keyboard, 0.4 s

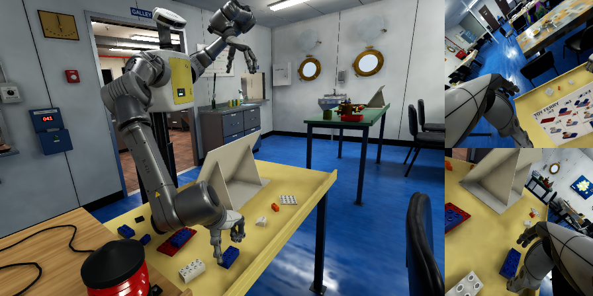R -17 434 521, 2 100 2, 56 -3 83, 79, tips 11 4 134, 25 98 136, 7 99 135, -11 44 71. L 80 -65 1039, -7 99 8, -86 -10 51, 104, tips 9 10 133, 25 -112 135, 6 -113 135, -11 -113 131. Base. Camera 477, -2 27 96, 100 8 0

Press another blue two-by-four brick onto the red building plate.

R> f17
